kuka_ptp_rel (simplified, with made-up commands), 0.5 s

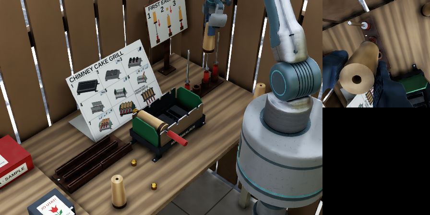R joints 47 37 93 0 49 -79, 435 -435 329, 2 -1 -100, -52 86 -2, 44. Torso joints 318. Base. Camera -3 1202 1325, 29 -70 -65, -92 -38 0

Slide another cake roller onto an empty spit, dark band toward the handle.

PTP_REL {A1 -0.03, A2 7.27, A3 1.45, A4 0.08, A5 -8.74, A6 -0.07}
GRIP(34.6)
